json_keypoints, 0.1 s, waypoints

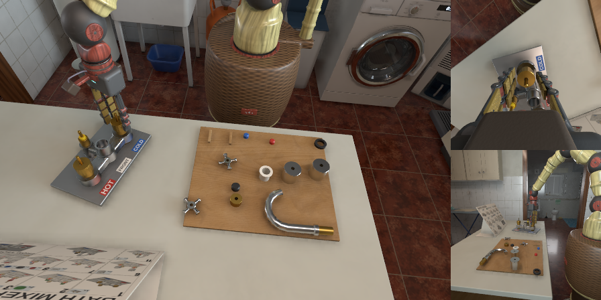R 435 -391 106, 0 -2 -100, 52 86 -1, 47. Camera 952 -96 686, -60 1 -80, -5 100 5
{"arm": {"points": [434.5, -388.8, 226.1, 417.6, -420.0, 106.7, 452.5, -362.2, 105.7]}}

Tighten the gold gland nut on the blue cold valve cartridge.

{"arm": {"points": [435.8, -388.8, 226.4, 418.4, -421.1, 107.1, 453.6, -362.0, 105.8]}}
